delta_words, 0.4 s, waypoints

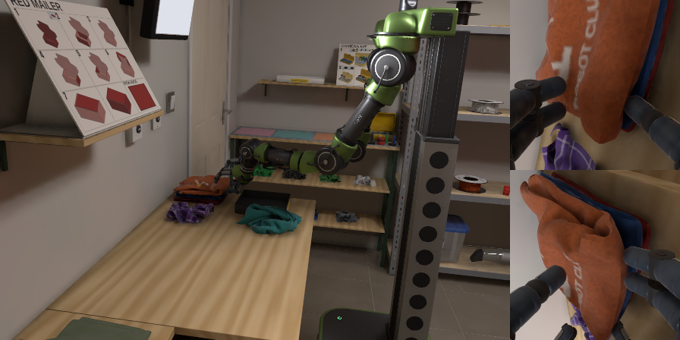R -93 594 2012, -76 63 -19, 64 77 1, 46, tips 0 -32 145, 12 31 146, -12 31 146. L -112 594 1894, -72 57 40, 63 77 3, 46, tips 0 32 145, 12 -31 147, -12 -31 147. Base. Camera 678, 1 27 96, 100 -4 0

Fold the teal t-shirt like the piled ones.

R right 62 up 15 near 10 tipright 4 open 1t500499500i500500500m500500500 L right 61 up 15 near 17 tipnear 1 tipright 2 close 1t500499500i500500500m500500500 B500500500
